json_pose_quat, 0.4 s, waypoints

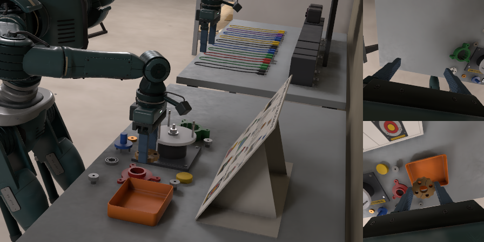R 467 -326 959, -1 1 -100, 1 -100 -1, 54. L 440 352 1062, 0 0 -100, 0 -100 0, 110. Base. Camera 841 -1533 1540, -22 90 -37, 96 27 8
{"right": {"position": [0.467, -0.326, 0.959], "rotation": [0.005, -1.000, -0.005, 0.006], "gripper": 0.054}, "left": {"position": [0.440, 0.352, 1.062], "rotation": [0.000, 1.000, 0.001, 0.001], "gripper": 0.110}, "base": [0.000, 0.000, 0.000]}

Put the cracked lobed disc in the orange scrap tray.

{"right": {"position": [0.468, -0.340, 0.901], "rotation": [0.002, -1.000, -0.005, 0.005], "gripper": 0.045}}
